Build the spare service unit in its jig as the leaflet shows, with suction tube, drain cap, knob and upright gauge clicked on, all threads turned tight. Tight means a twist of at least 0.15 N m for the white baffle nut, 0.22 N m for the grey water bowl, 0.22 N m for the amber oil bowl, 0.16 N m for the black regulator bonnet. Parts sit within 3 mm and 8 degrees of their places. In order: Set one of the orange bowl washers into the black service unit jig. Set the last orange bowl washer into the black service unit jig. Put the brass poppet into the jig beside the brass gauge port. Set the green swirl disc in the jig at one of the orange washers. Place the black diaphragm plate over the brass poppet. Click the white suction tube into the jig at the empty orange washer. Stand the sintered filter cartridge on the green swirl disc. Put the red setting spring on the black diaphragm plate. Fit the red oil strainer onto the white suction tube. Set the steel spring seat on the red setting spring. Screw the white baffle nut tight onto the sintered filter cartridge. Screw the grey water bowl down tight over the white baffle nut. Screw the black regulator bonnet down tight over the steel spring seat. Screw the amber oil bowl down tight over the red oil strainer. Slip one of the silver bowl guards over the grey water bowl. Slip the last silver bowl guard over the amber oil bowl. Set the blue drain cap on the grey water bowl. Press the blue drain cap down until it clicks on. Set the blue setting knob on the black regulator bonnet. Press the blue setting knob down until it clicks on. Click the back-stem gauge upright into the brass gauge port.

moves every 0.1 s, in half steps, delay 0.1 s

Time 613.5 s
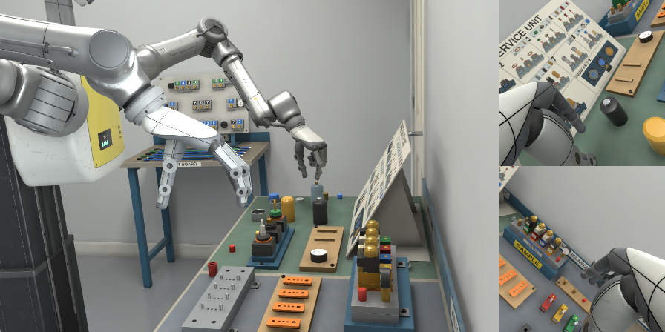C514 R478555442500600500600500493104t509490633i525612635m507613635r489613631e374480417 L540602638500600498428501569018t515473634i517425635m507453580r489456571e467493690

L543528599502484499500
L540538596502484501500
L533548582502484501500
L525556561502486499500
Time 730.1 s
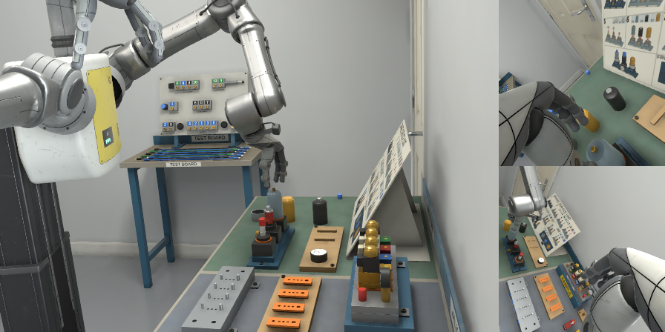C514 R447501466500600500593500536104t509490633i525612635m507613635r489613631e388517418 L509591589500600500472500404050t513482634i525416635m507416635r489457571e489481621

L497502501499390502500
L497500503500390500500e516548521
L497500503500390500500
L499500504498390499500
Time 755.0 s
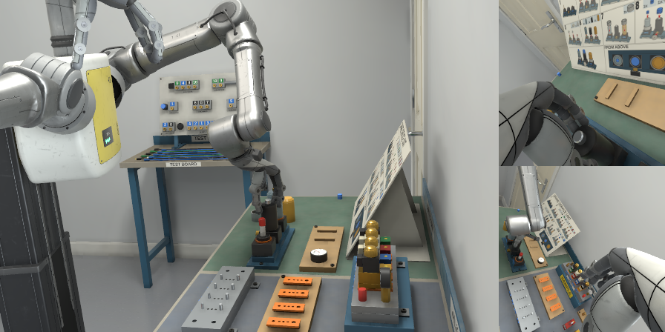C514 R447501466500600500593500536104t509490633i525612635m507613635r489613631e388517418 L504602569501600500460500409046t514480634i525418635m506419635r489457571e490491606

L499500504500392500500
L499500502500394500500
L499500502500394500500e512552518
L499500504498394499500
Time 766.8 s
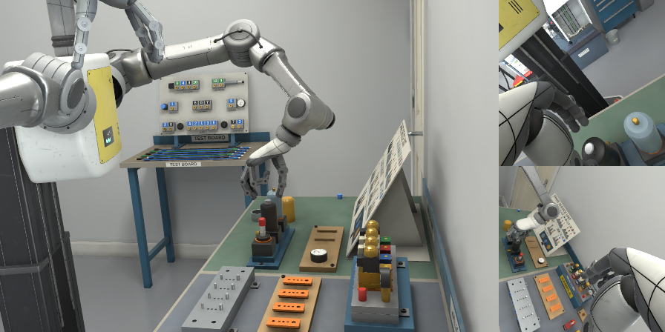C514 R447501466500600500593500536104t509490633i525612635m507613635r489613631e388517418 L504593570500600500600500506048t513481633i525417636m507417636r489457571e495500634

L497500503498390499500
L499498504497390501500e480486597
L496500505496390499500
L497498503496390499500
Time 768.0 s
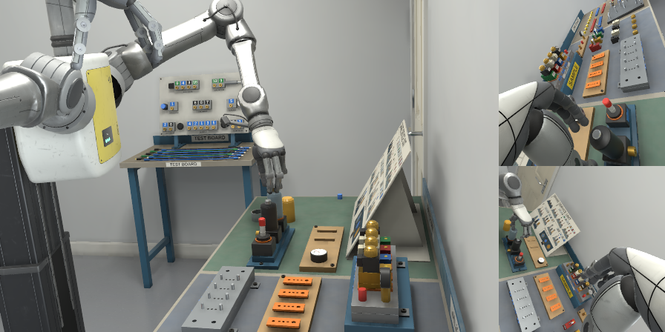C514 R447501466500600500593500536104t509490633i525612635m507613635r489613631e388517418 L506589579501600500461501592048t513481633i525417636m507417636r489457571e480480667

L524508595500462500500
L524514593500462500500
L525520591502462501500
L524526588502460501500
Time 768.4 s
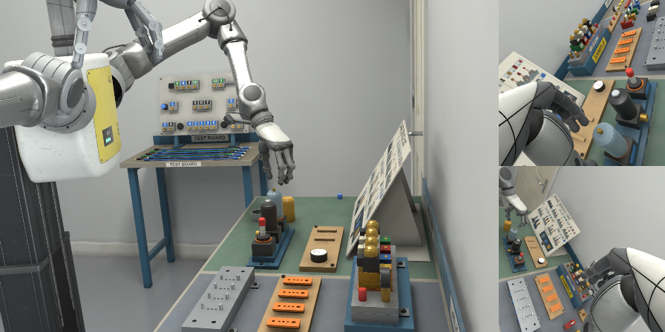C514 R447501466500600500593500536104t509490633i525612635m507613635r489613631e388517418 L512591599500600499437501577048t513481633i525417636m507417636r489457571e474481679

L523534584500462500500
L520548576500464500500
L516556564501466498500e493558536
L508552540503474499500e497562529
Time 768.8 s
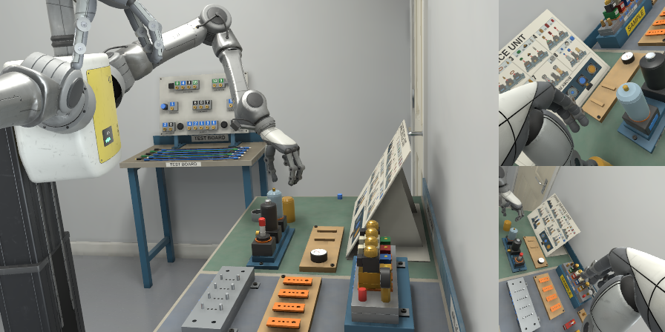C514 R447501466500600500593500536104t509490633i525612635m507613635r489613631e388517418 L517600615500600499418500557048t513481633i525417636m507417636r489457571e470490688

L504542519502484501500e501554520
L500522504e503532508
L498506499501498498500e504512501
Le503502499
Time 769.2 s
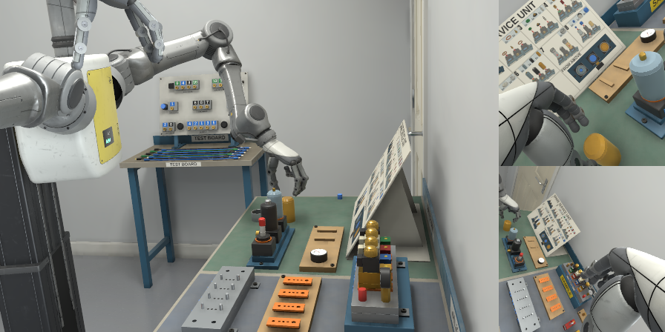C514 R447501466500600500593500536104t509490633i525612635m507613635r489613631e388517418 L519608619499600500412499548048t513481633i525417636m507417636r489457571e470497691

hold
L497502501
L497518501
L498536499e502550511
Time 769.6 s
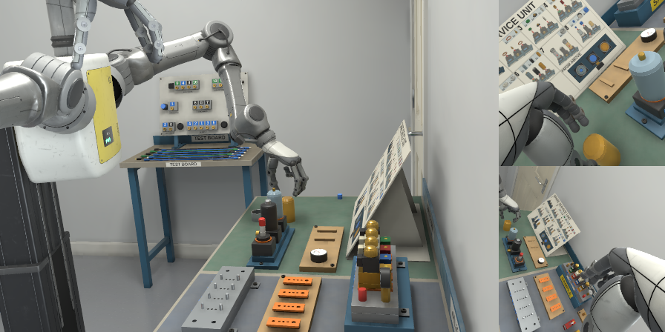C514 R447501466500600500593500536104t509490633i525612635m507613635r489613631e388517418 L519608619500600500412500548048t513481633i525417636m507417636r489457571e471499691

L498538499e503552510
L499532502e502538505
L497516501e502520501
L497504501e503506499
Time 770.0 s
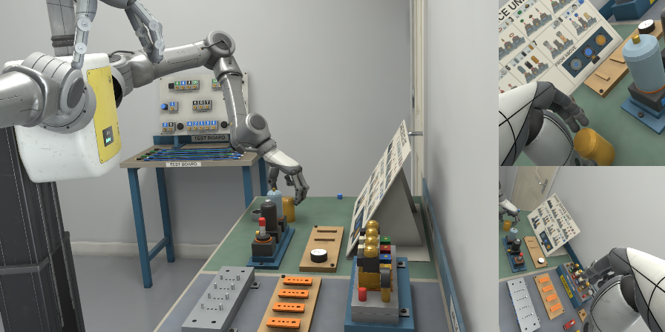C514 R447501466500600500593500536104t509490633i525612635m507613635r489613631e388517418 L519616619500600500412499548048t513481633i525417636m507417636r489457571e471507692

Le503498497
hold
Lt500499501i500502500m500503500
Lt501496501i500506500m500506500
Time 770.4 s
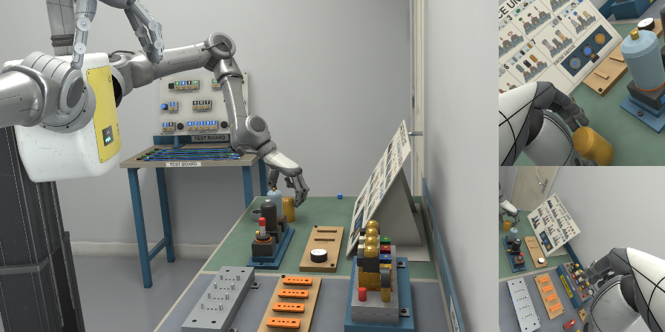C514 R447501466500600500593500536104t509490633i525612635m507613635r489613631e388517418 L519616619500600500412500548047t513481634i525417636m507417636r489457571e471507692

hold
Lt501495500i500506500m500506500
Lt501495500i500506500m500506500
Lt501495500i500506500m500506500
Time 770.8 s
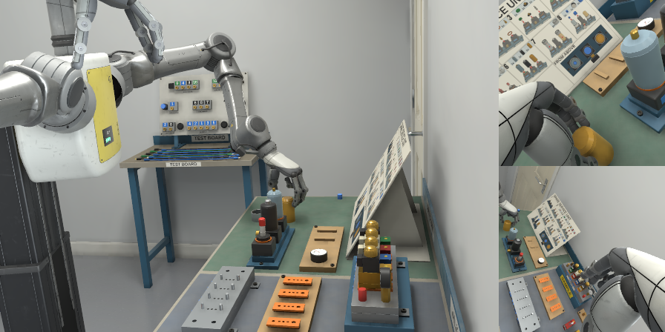C514 R447501466500600500593500536104t509490633i525612635m507613635r489613631e388517418 L519616619500600500412500548036t514476634i525424636m507424636r489457571e471507692

Lt500497499i500502499m500502499
Lt501492498i500502499m500502498r500500499
Lt501488497i499504498m500504497r500500497
Lt501487498i499505499m500505498
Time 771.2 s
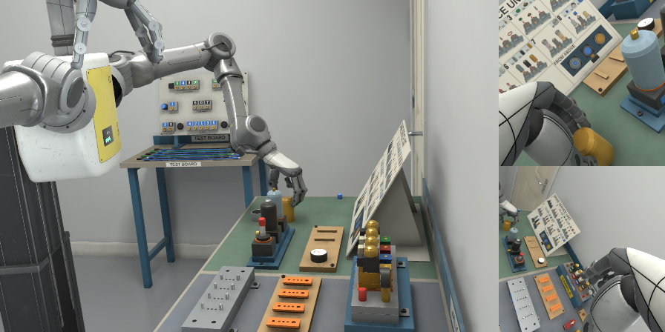C514 R447501466500600500593500536104t509490633i525612635m507613635r489613631e388517418 L519616619500600500412500548034t514475634i526425635m507425635r489457570e471507692

L497494501t501488498i499506499m500506499r500500497
L497474501498498499500t501489498r500500497e491492507
L498450499498492499500t501489498i499507499r500500497e485476511
L497424497500484500500t501489498m500506498r500500497e484458509
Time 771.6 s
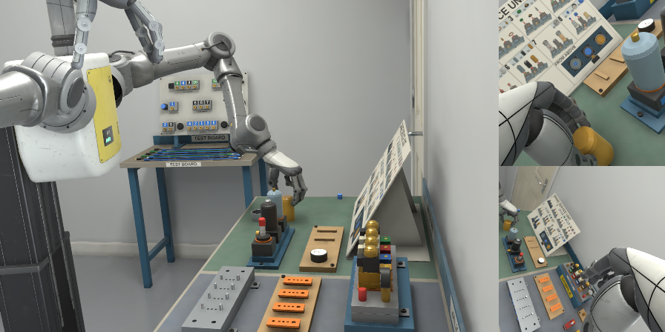C514 R447501466500600500593500536104t509490633i525612635m507613635r489613631e388517418 L519613619500600500412500547033t514475634i526425636m507425636r490457566e470504694

L495406490500476500500t501489498r500499497e487442499
L493398480500470500500t501489498r500499497e496430483
L489396468500466500500t501489497r500499497e504422467
L485402449502466501500t501488497
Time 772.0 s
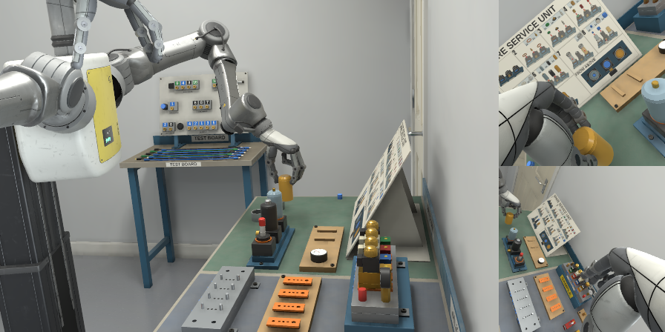C514 R447501466500600500593500536104t509490633i525612635m507613635r489613631e388517418 L518593616500600499404500530033t514475634i526426636m507426636r489456562e468490692

L481412433502466501500t501488497r500499499
L474434417502466501500t501488498r499498499e545442406
L470454405503464499500t501489498e555452384
L467476395503464499500t501489498e563470364
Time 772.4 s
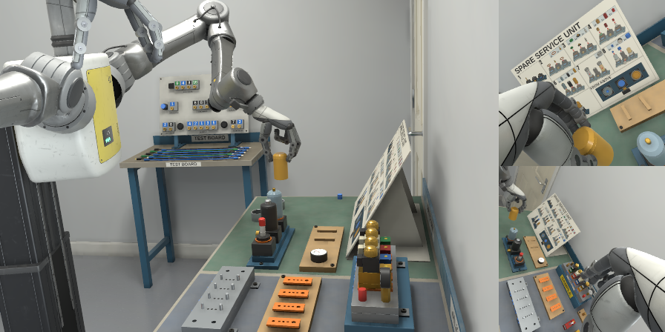C514 R447501466500600500593500536104t509490633i525612635m507613635r489613631e388517418 L514577601500600499400500505033t514475634i526426636m507426635r489454560e476478674

L467492391500464500500t501488498e559482351
L468504389500466500500t501488498e551494344
L468512393500466500500t501488498e540504346
L467516395500466500500t501488497e528512348
